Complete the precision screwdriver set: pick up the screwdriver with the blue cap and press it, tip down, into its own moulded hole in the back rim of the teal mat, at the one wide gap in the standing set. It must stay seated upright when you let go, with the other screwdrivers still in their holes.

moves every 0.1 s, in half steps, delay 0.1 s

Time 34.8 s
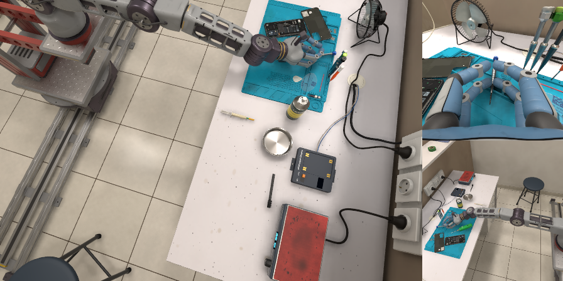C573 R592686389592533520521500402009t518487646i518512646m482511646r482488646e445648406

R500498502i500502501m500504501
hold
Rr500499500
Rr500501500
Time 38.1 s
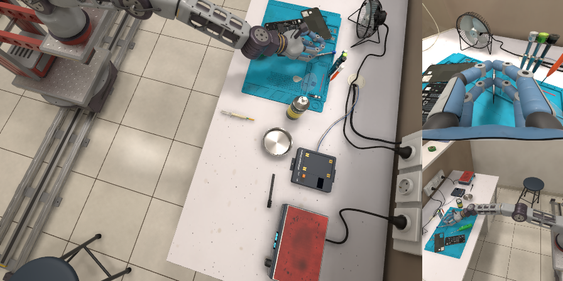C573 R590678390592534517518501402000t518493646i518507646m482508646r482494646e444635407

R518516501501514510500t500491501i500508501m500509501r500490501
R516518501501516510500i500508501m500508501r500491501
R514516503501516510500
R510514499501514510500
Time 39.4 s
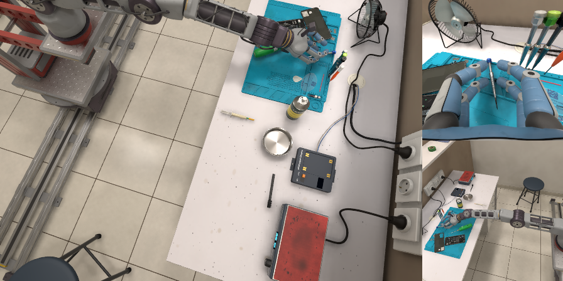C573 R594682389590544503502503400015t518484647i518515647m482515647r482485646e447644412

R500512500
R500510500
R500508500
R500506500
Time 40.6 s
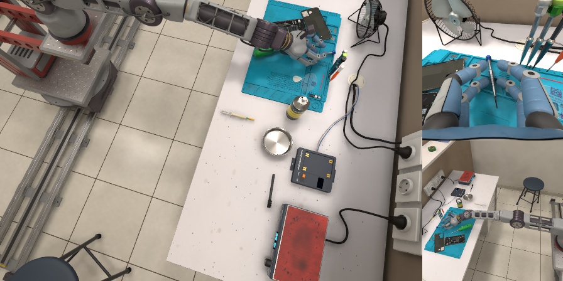C573 R594685389590544503502503400015t518484647i518515647m482515646r482485646e447646412

hold
Rm500501501
R498502500t500501499i500499499m500500501
R498502500498496498500t500505498i500494498m500495498r500505498
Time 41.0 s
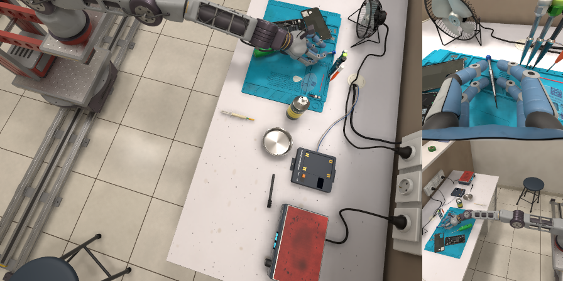C573 R594685389590544503502503400015t518485647i518515647m482515647r482485646e447645412

R498504500t500508497i500489496m500490496r500511496
R498502500498496500500t500511496i500485494m500485493r500515494
Ri500487495m500487495r500512495
R500500500500500500500t500506498r500512496
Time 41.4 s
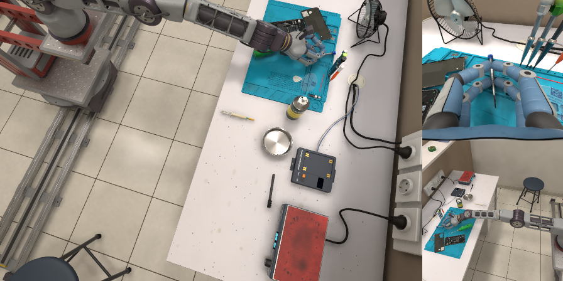C573 R593686390590544505505501400000t518493644i518505643m482509644r482491644e447645411

Rt500499501i500501501m500497500r500502500
Rt500497502i500504502m500500501r500500501
Rt500498501
Rt500501500i500500501m500497499r500503499
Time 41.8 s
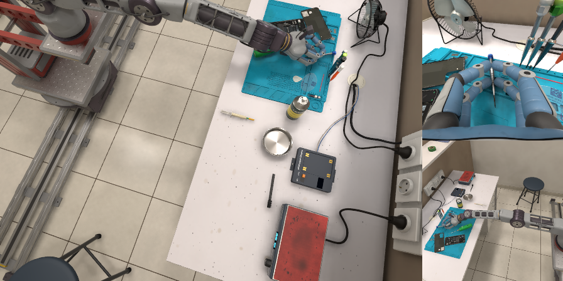C573 R593686389590544504504501400000t518491645i518507644m482510646r482490645e447645411

Rt500506498i500493497m500490496r500509496
Rt500508496i500489495m500487494r500513494
hold
Rt500501500i500498500m500495499r500505499
Rt500499501i500501501m500498500r500502500
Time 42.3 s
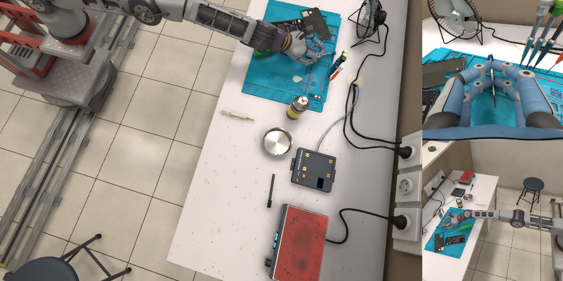C573 R593685389590544504504501400000t518493644i518505644m482509645r482491645e447645411

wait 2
Rt500504499i500494498m500492497r500508497
Rt500508496i500488494m500486493r500514493
Rt500508496m500485493
Rt500501499i500498499m500495498r500505498
Rt500499501i500502501m500498500r500501500
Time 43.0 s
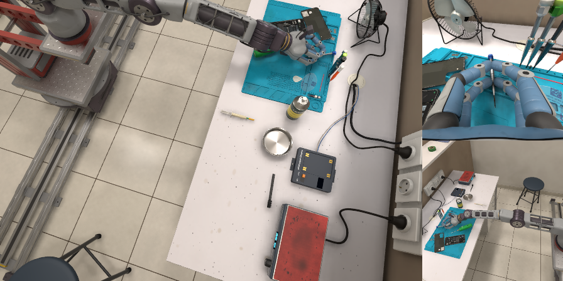C573 R593685390590544504504501400000t518493645i518505644m482509645r482491645e447645411

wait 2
Rt500504498i500494497m500492496r500508497
Rt500508496i500488494m500486493r500514494
Rt500508496m500486493
Rt500501499i500498499m500495498r500505498
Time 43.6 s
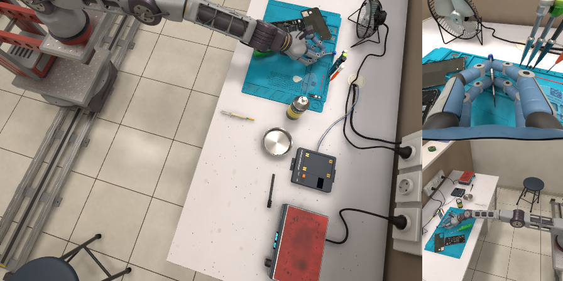C573 R593685389590544504504501400000t518493645i518505644m482509645r482491645e447645411

Rt500499501i500501501m500498500r500501500
Ri500502501
Ri500501500
Rt500502499i500497499m500495498r500505498
Rt500507497i500491496m500489495r500511495
Rt500509495i500488494m500485493r500514493
Rt500505498i500493497m500490496r500510496
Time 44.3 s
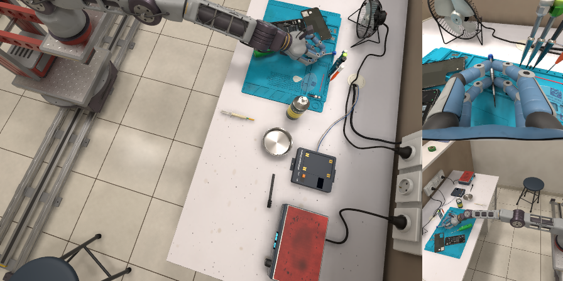C573 R593685389590544504504501400000t518492646i518506645m482509646r482491645e447645411

Rt500499500i500501501m500498500r500501500
Rt500498500i500502501m500498499
Rm500498499
Rt500502499i500498499m500495498r500505498
Rt500507497i500491496m500489495r500511495
Rt500509496i500488494m500486493r500514493
Rt500505498i500493497m500490496r500510496
Rt500499501i500502501m500498500r500501500
Rt500498501
Rt500499500i500502500
Rt500501499i500498499m500495498r500505499
Rt500506497i500491496m500489495r500511496
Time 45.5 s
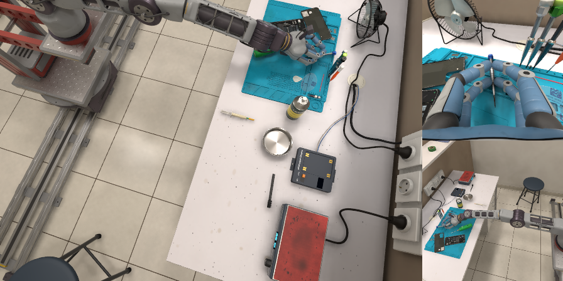C573 R593685389590544504504501400000t518492645i518507645m482509646r482491646e447645411

Rt500509496i500488494m500486493r500514493
Rr500513494
Rt500500499i500499499m500495498r500504498
Rt500498501i500502501m500498500r500501500
Ri500502501
hold
Rt500504498i500495498m500492497r500508497
Rt500508496i500489494m500486493r500514494
Rt500509496i500488494
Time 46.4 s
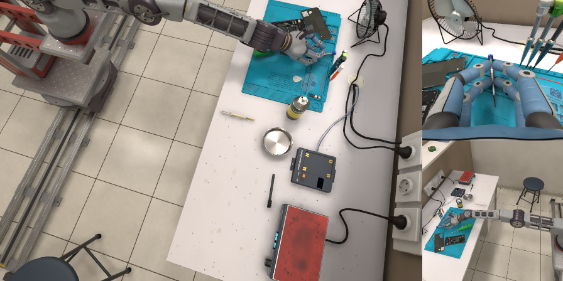C573 R593685389590544504504501400000t518493645i518506645m482509646r482491645e447645411

Rt500504498i500494497m500490496r500509496
Rt500498501i500502501m500499500r500501500
hold
Rm500498499
Rt500502499i500498499m500494498r500505498
Rt500506497i500491496m500488495r500511495
Rt500508496i500489494m500486493r500514493
Ri500490495r500513494
R500504500t500499500i500501500m500497499r500503499
R496504498t500498501i500503501m500499500r500501500
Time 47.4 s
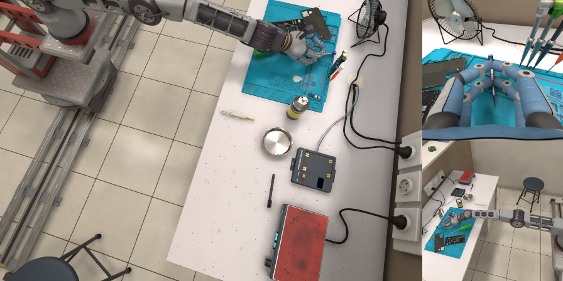C573 R593685389590543504504501400000t518493644i518505644m482508645r482492645e447645411

R494504498
R490502499t500501500i500499500m500496498r500504498
R488502499t500506497i500492497m500490495r500510495
R486502497t500508496i500488495m500486493r500514493
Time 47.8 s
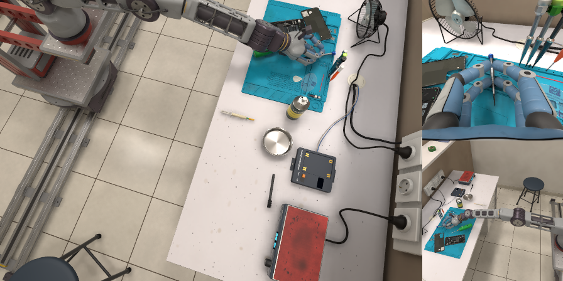C573 R592685389590543504504502400000t518492645i518506644m482509645r482491645e446639411

R486502497
R484502497t500501500i500498499m500495498r500505498
R484504497t500498501i500503501m500499500r500501500
R484504497
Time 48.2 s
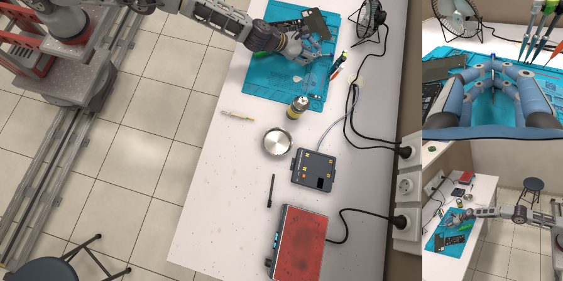C573 R589685389590543504504501400000t518492645i518506644m482507644r482493645e444632411

R486504497
R486502497t500502499i500497499m500496498r500504498
R484500495t500503499
R484502495
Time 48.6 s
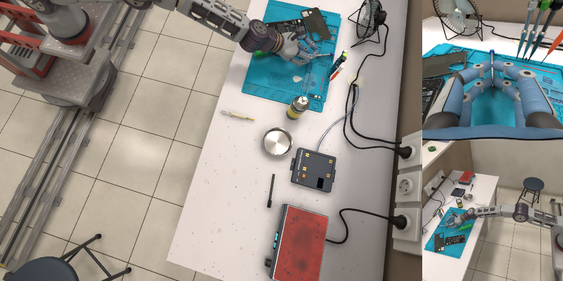C573 R586686388590544504504502400000t518492645i518506644m482506644r482493645e443627411

R488500497i500497499
Rt500500501i500500501m500501501r500499501
Rm500502501r500498501
Rt500501500m500503501
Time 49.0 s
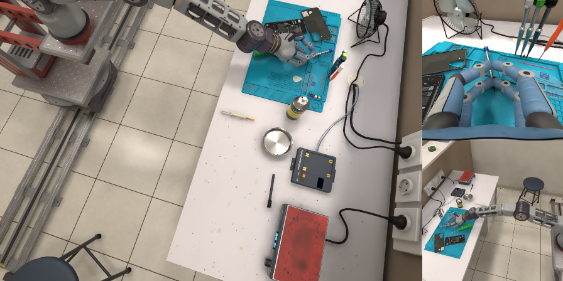C573 R584686388590544504504501400000t518492646i518507645m482506644r482494645e442625410

Rt500504498i500495498m500499499r500502499
Rm500498499
Rt500504499i500495498m500497499r500504499
Rt500501500i500499500m500501501r500499501
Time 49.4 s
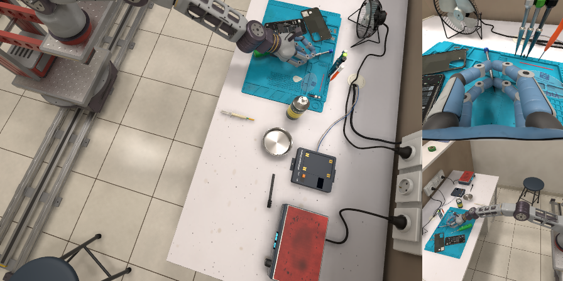C573 R584686388590544504504501400000t518493645i518506645m482506644r482494644e442625410

hold
Ri500498499r500499500
Ri500499499m500501500r500498500
R500498502498502502500t500496500i500504500m500506501r500494501
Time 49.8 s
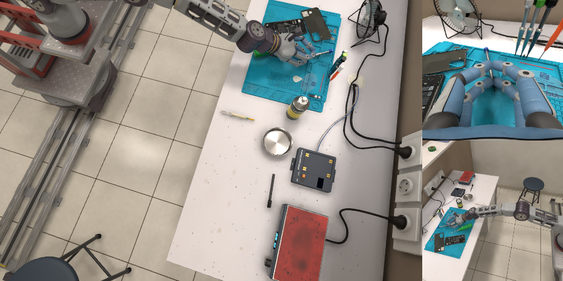C573 R584686388590544504504501400000t518493646i518506645m482507645r482493645e442625410

R502492502496504502500t500491501i500510501m500511502r500489502
R506488504t500489501i500512502m500512502r500488502
R510488503i500509501
R518490505500500502500
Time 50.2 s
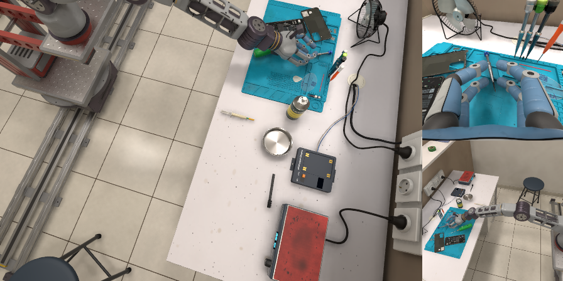C573 R585684388589545502502500400017t518483647i518516646m482517646r482483647e442624411

R524494506r500499500
R528502506
R524502506m500499500
R512504503
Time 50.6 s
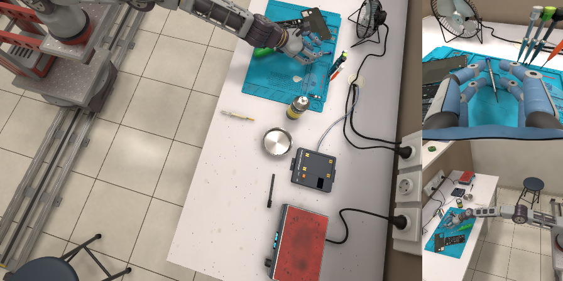C573 R590683390589546502503500400021t518481647i518519647m482520647r482480647e445634412

hold
hold
R502500500
R506502502
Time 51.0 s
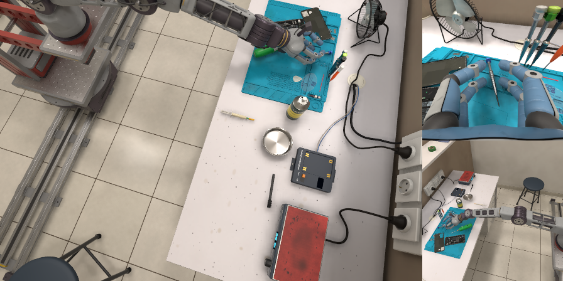C573 R591683390589545502502500400022t518481647i518519647m482519647r482480647e445635412

R510506503
R510508503
R506504506
R505504510
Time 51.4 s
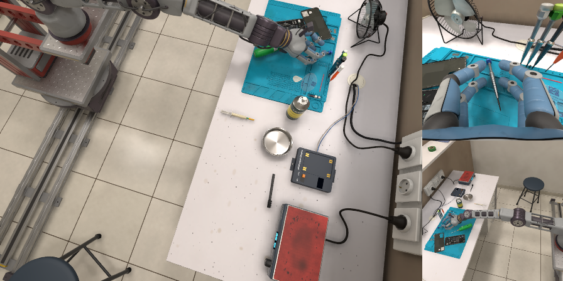C573 R593685391589545502503500400022t518481647i518519647m482519647r482480647e446640413

R505502512
R505502510
R503498510
R503500512
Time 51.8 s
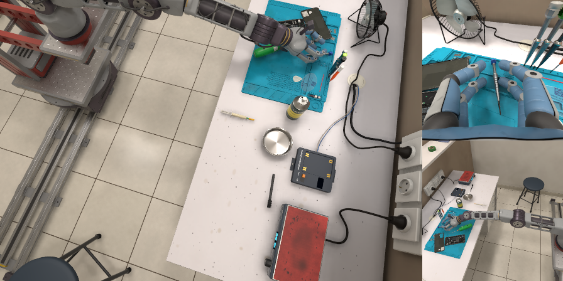C573 R594685393589545502502500400022t518481647i518519647m482519647r482480647e447641414

R503498512
R502500508
R502500504
hold
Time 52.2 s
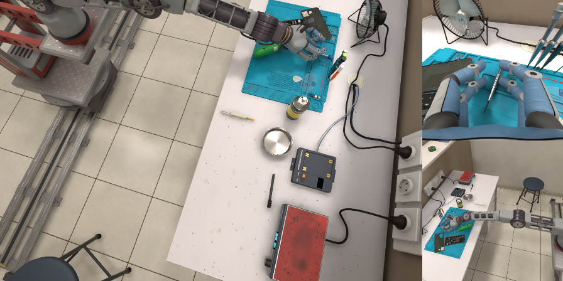C573 R594685395589545502503500400022t518481647i518519647m482519647r482480647e447641415

hold
hold
R500500498500506502500t500501500i500499500m500499500r500502500
R502500498500512502500t500502499i500498499m500497499r500503499
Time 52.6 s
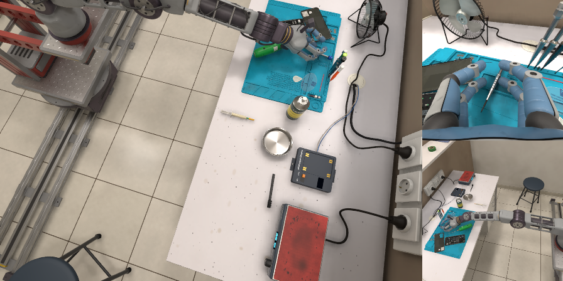C573 R594685394589546501501500400021t518481647i518519647m482519647r482481647e447641415

R502500498500516502500t500506498i500492497m500491497r500509497
R500500496500518502500t500501500i500499500m500499500r500501500
R502498498500518502500t500503499i500495499m500495498r500506498
R502500500500516502500t500498501i500503501m500503501r500497501
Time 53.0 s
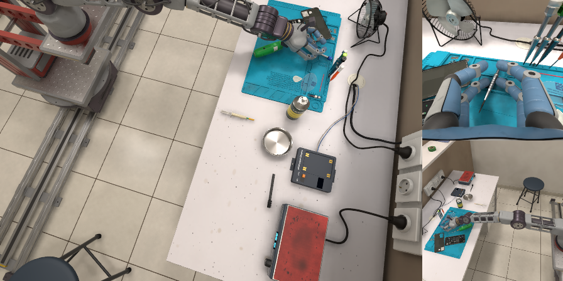C573 R595684394588547491489500401014t518485646i518515645m482514646r482485646e448640418

R502504498500516502500i500502501m500502501r500498501
R502498496500518502500
R502502498500516502500
R500500498500514500500
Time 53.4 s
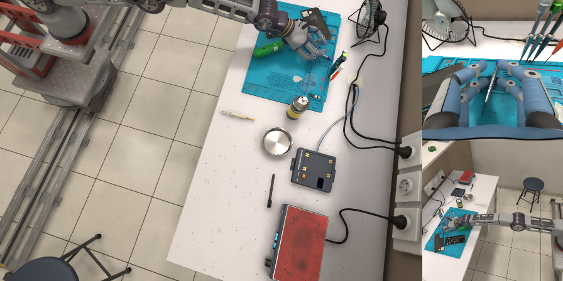C573 R595685393586548482479500402017t518484646i518516646m482516646r482484646e448642421

hold
hold
hold
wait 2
R500502500
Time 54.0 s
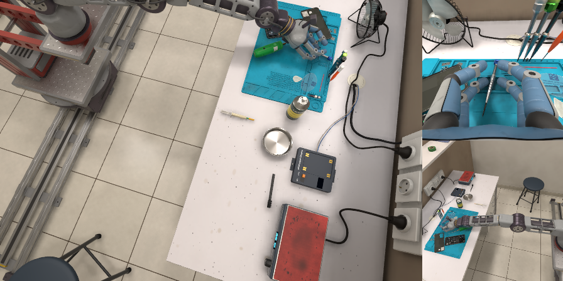C573 R595685393585548478475500403017t518484646i518516646m482516646r482484646e449643422

hold
R500504500
R500504500
R500504500
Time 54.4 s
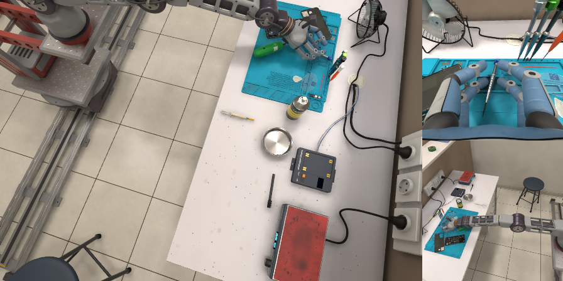C573 R595685393585548478475500403017t518484646i518516646m482516646r482484646e449643422

R500502500
R500504500
hold
R500502500
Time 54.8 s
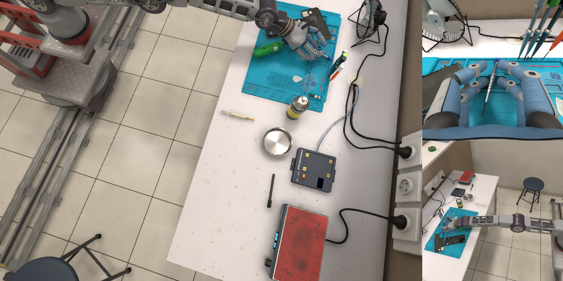C573 R595686393585548478475500403017t518484646i518516646m482516646r482484646e449643422

R500504500
Rm500501500
R500500500
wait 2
Rm500501501
hold
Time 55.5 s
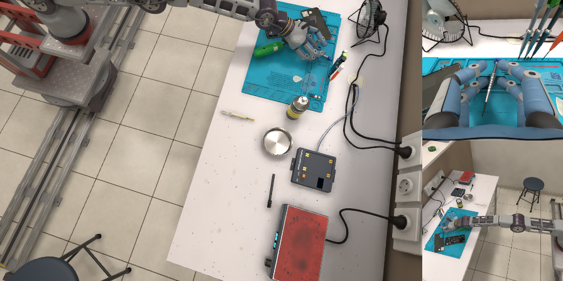C573 R595686393585548478475500403017t518483646i518516646m482516646r482484646e449643422

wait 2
R500502500500502500500m500500501
R500502502500506500500m500499500
R500502502500508500500t500503499i500495498m500494498r500506498
R500502502500506500500t500507497i500489496m500488495r500511496
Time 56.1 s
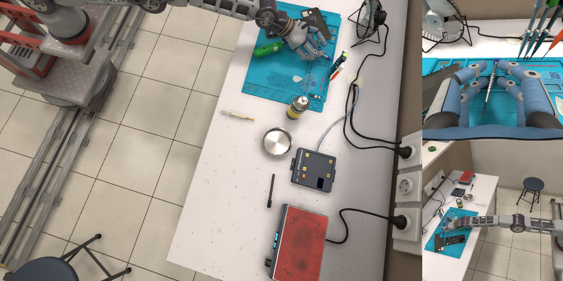C573 R595686393585548477473500404017t518483646i518516646m482516647r482484646e449644423

R500502502500504500500t500511496i500484494m500483493r500516494
Rt500509497i500487495m500486494r500513495
Rt500503499i500496499m500491497r500508497
R500500500t500499501i500502501m500494498r500504499
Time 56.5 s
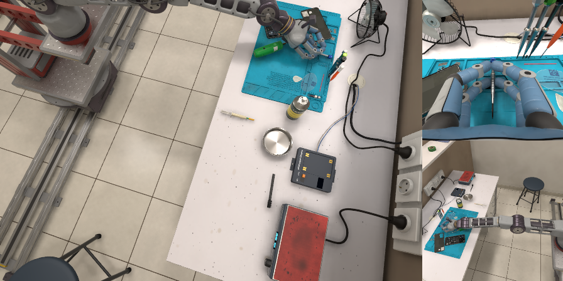C573 R595686393584548474470500405000t518492643i518505642m482510645r482490644e449644424

Rt500496502i500506503m500499500r500500501
hold
Rt500501500i500499500m500494498r500506498
Rt500507497i500490495m500487494r500513494
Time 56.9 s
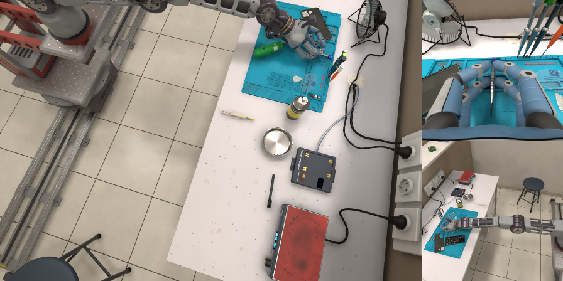C573 R595686394584548474470500405004t518489645i518509644m482511645r482489646e449644424

hold
Rt500507497i500491496m500485494r500514494
Rt500499501i500501502m500495499r500504499
Rt500497502i500504503m500498500r500502500
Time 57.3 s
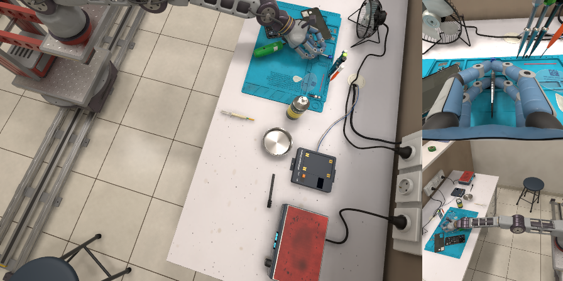C573 R595686393584548474470500405000t518493644i518505642m482509645r482490645e449644424

hold
Rt500501500i500500499m500495499r500505499
Rt500506497i500493496m500489495r500511495
Rt500508496i500489494m500486493r500514493
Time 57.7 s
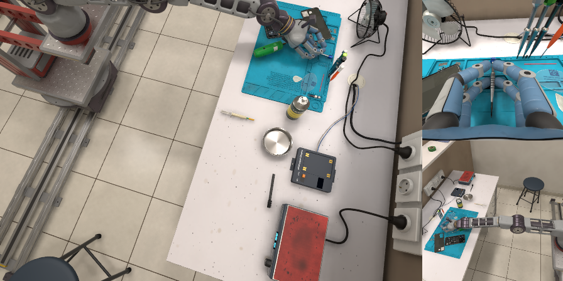C573 R595686394584548474470500405000t518491645i518507644m482509646r482490646e449644424

Rt500506497i500491496
Rt500500501i500499501m500494499r500506499
Rt500498501i500502502m500497500r500503500
hold
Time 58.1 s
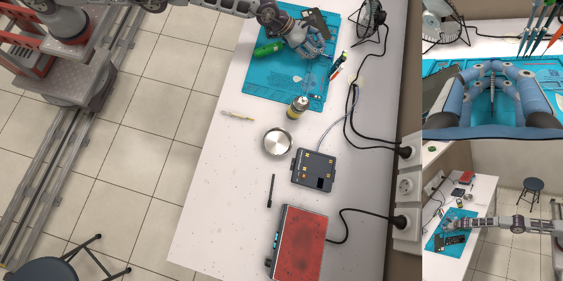C573 R595686394584548474470500405000t518492645i518506644m482509646r482490646e449644424

hold
Rt500504498i500495498m500491496r500509496
Rt500508497i500489495m500485493r500515493
Rt500508497
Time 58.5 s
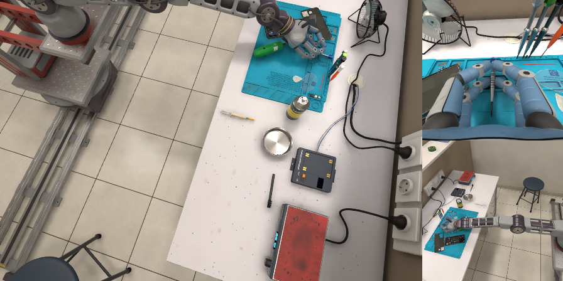C573 R595686394584548474470500405000t518492645i518505644m482509646r482490646e449644424

Rt500504498i500495497m500489495r500511495
Rt500498501i500503501m500497499r500502499
hold
Rr500503499
